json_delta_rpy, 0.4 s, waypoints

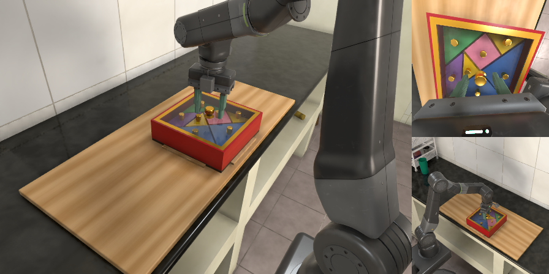R 497 -194 101, -1 0 -100, -96 -26 0, 55. Base. Camera 131 382 521, 43 -67 -60, -81 -58 6

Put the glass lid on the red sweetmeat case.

{"arm": {"position": {"x": -0.9, "y": -0.1, "z": 40.2}}, "base": {"forward": 0.0, "left": 0.2, "turn_left": 0.0}}
